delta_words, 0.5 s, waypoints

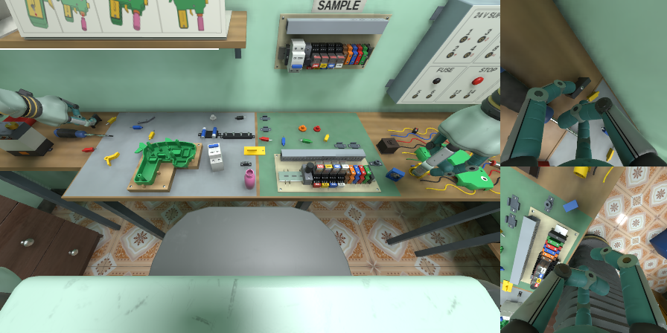R 400 326 230, 0 100 0, 0 0 -100, 30, tips 0 27 106, 18 11 146, -18 10 146. L -610 426 530, 9 74 67, 9 -68 73, 33, tips 0 -28 106, 20 -12 146, -20 -11 147. Base. Head 0 55. Camera 476, 0 82 58, 100 0 0

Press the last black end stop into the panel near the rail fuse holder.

R right 0 tipaway 0t500500499i501500500m500500500 L right 1 down 15 away 14 tipaway 0 close 1t500500499i500500500m500500500 B500500500
